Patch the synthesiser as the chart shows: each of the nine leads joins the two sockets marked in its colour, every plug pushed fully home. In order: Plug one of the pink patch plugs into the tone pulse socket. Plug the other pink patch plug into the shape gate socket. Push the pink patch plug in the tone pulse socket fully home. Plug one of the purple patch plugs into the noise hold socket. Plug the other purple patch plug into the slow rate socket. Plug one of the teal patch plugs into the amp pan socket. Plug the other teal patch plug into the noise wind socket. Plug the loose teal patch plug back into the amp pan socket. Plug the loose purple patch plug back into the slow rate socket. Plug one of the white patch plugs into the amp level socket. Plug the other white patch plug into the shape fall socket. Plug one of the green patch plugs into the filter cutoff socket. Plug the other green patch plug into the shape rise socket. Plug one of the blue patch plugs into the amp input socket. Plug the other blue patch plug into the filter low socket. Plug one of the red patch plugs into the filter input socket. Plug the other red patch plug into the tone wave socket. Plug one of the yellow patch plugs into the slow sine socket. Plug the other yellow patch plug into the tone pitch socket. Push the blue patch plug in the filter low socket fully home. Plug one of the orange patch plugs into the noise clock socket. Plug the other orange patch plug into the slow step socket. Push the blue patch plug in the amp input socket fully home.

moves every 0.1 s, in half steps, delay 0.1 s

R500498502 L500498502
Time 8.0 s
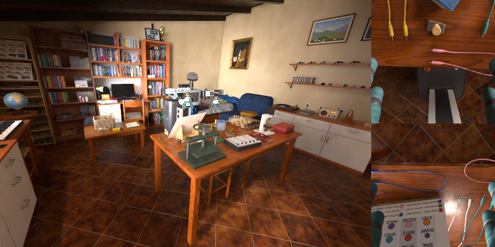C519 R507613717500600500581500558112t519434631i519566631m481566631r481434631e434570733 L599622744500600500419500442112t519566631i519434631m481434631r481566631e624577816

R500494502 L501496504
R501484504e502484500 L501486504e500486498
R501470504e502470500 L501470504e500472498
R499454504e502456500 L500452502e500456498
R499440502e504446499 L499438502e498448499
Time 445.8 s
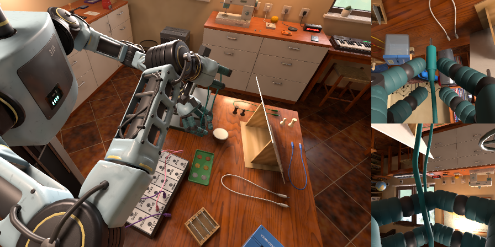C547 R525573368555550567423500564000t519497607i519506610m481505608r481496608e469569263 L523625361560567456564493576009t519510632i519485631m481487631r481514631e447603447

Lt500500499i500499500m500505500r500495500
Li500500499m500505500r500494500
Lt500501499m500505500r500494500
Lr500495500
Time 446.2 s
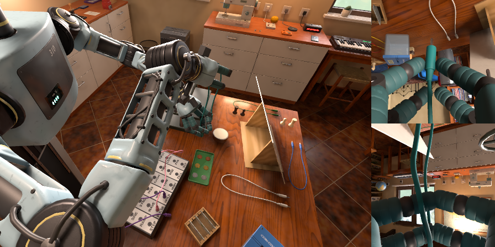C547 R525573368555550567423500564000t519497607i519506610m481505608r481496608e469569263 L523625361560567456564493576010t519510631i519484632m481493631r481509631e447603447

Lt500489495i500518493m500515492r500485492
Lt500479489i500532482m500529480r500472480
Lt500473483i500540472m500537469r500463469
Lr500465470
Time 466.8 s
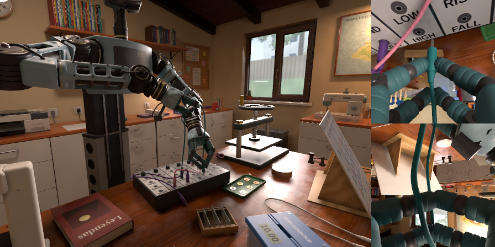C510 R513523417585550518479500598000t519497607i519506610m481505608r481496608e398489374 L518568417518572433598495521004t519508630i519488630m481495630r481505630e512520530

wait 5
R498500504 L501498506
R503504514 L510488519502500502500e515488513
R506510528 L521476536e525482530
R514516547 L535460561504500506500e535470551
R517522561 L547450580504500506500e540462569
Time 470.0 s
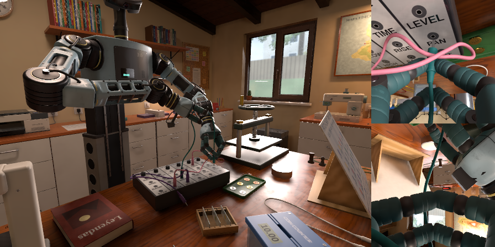C510 R522532436585550518479500598000t519497607i519506610m481505608r481496608e414502381 L531568439513578438597502524004t518508629i519488630m481495630r481505630e518514549

L500500500501492506500
L500500500500496502500
hold
hold
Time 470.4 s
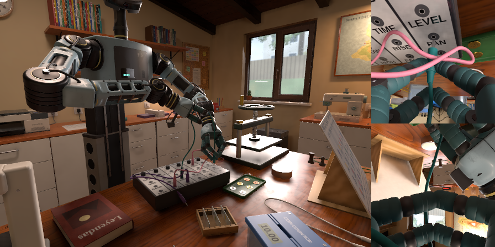C510 R522532436585550518479500598000t519497607i519506610m481505608r481496608e414502381 L532569439513578439596506529004t518508629i519488630m481495630r481505630e518514548

hold
L498500500
R498500502 L498502498500500502500
L498504498
R500502502 L498506500
R502502504 L498508502
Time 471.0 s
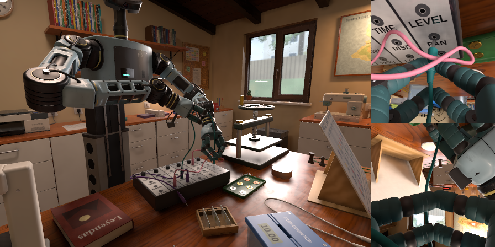C510 R522532436585550518479500598000t519497607i519506610m481505608r481496608e414502381 L532569439513578439596507529004t518508629i519488630m481495630r481505630e518514548

R503502506 L498512502
R504502506 L498514502
R504504506 L498518502
R504506506 L500520502
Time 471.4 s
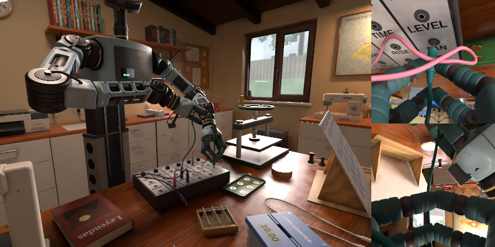C510 R523533436584550518479500598000t519497607i519506610m481505608r481496608e415503381 L532571439512578439596507529003t518508629i519488631m481495630r481505630e517515548

R502506504 L500522502
L500522500
L500524502
hold
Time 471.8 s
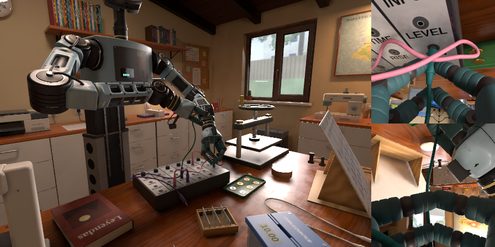C510 R524534437585550518479500598000t519497607i519506610m481505608r481496608e415503382 L532573439512578439596507529003t517507629i519488631m481495630r481505630e516516547

hold
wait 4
R502500500
hold
hold
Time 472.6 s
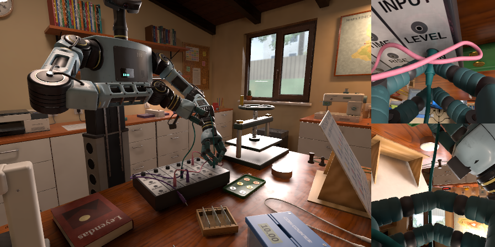C510 R524534437585550518479500598000t519497607i519506610m481505608r481496608e416503382 L532574439512578439596507529003t517507629i519488631m481495630r481505630e516516547

hold
L500506500
L500502500
L500498500
L500494500
hold
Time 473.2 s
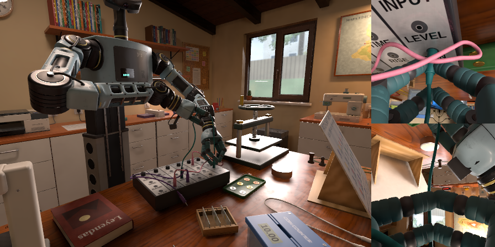C510 R524534437584550518479500598000t519497607i519506610m481505608r481496608e416503382 L532574439512578439596507529003t517507629i519488631m481495630r481505630e516516547

hold
hold
R505502486 Lt501480488i500535476m500531476r500469475
R512506471 L500500500t501497497i500516491m500510492r500489492
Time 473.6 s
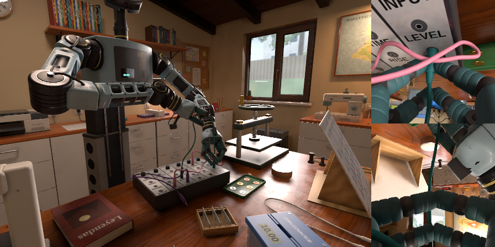C510 R524534437584550518479500598000t519497607i519506610m481505608r481496608e416503382 L532574439512578439596507529003t518507629i519487631m481495630r481505630e516516547

R518508458 Lt501517502i500490500m500483501r500517501
R520510454 L498502500t500524502i500480500m500473501r500527501
R520510454 L500502500t500524502i500478501m500475502
R520510454 Lt500512501
